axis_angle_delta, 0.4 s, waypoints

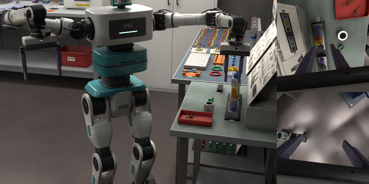R 342 -487 245, 0 0 -100, 0 -100 0, 128. L 589 316 170, 0 0 -100, -64 -76 0, 48. Base. Camera 1883 -815 771, -83 42 -37, 45 89 -1

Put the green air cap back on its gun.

right position: 0.0 0.0 0.0
left position: -8.6 -2.3 -4.5; rotation: -0.01 0.02 1.00 23.3
base: 0.0 0.0 0.0
